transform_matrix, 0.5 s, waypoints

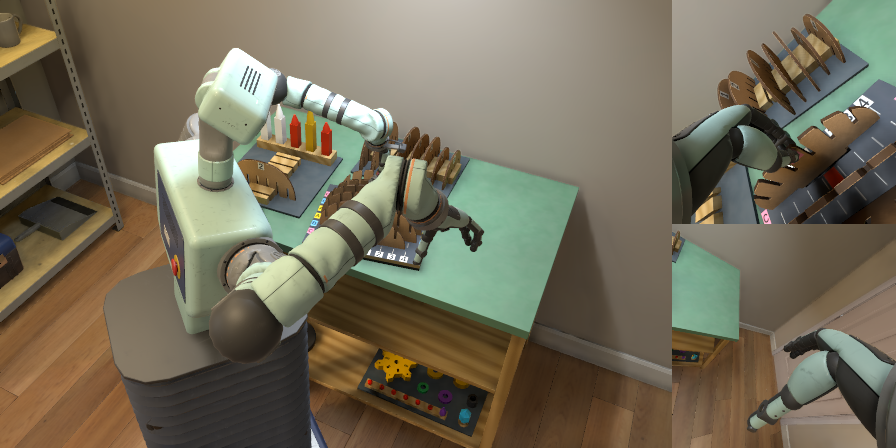R 335 -353 473, 0 0 -100, 100 0 0, 81, tips 13 -10 103, 18 89 104, 3 90 105. L 562 293 114, -14 -17 -98, -62 -75 22, 1, tips 13 -34 104, 18 -47 105, 4 -48 105. Base. Camera -118 -956 1190, 30 68 -67, 92 -40 0
right matrix: 0.000 1.000 -0.002 0.335 1.000 0.000 0.000 -0.353 0.000 -0.002 -1.000 0.473; gripper: 0.081; thumb: 0.013 -0.010 0.103; index: 0.018 0.089 0.104; middle: 0.003 0.090 0.105
left matrix: 0.772 -0.620 -0.138 0.562 -0.635 -0.753 -0.171 0.293 0.002 0.220 -0.976 0.114; gripper: 0.001; thumb: 0.013 -0.034 0.104; index: 0.018 -0.047 0.105; middle: 0.004 -0.048 0.105
base: 0.000 0.000 0.000

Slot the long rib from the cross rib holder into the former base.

right matrix: 0.000 1.000 -0.002 0.335 1.000 0.000 -0.001 -0.353 -0.001 -0.002 -1.000 0.473
left matrix: 0.772 -0.621 -0.131 0.566 -0.635 -0.753 -0.174 0.293 0.009 0.217 -0.976 0.106; thumb: 0.014 -0.051 0.097; index: 0.018 -0.038 0.101; middle: 0.004 -0.041 0.102
